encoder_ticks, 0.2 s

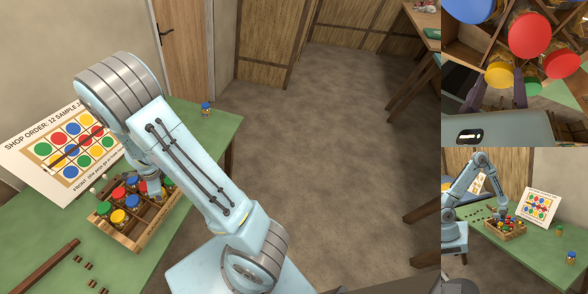R joints -27 37 -13 125 17 23 93, 457 119 98, 1 1 -100, 97 -25 1, 46. Torso joints 527. Base. Camera 5 140 752, 55 -38 -75, -57 -82 0
1744,2466,1902,3467,2244,2314,3108,46,527,0,0,2048

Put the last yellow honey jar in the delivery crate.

1751,2478,1911,3467,2254,2299,3106,38,527,0,0,2048
